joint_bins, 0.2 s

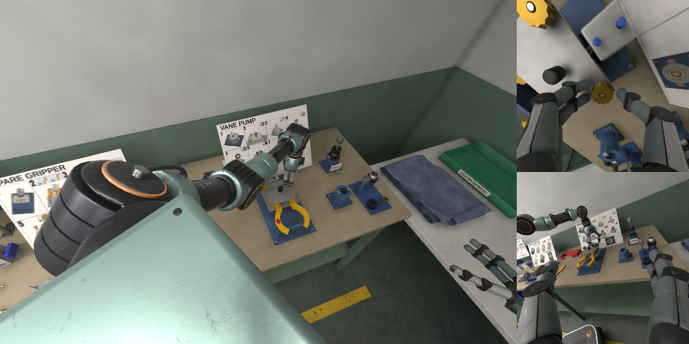R joints 32 18 50 96 -91 12, 600 -177 1147, 16 97 -16, 92 -21 -33, 126, tips 0 -75 146, 12 74 147, -12 74 147. L joints 39 13 44 10 -84 -162, 598 368 970, 0 0 -100, 89 46 0, 37, tips 0 28 145, 12 -26 146, -12 -26 147. Torso joints 945. Base. Head 46 51. Camera 109 55 1701, 44 45 -77, 72 -70 0

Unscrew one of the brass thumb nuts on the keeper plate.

128 128 128 128 128 128 255 128 128 128 128 128 128 128 128 128 128 128 128 128 128 128 48 128 121 128 128 131 128 128 132 128 128 128 128 128 128 128
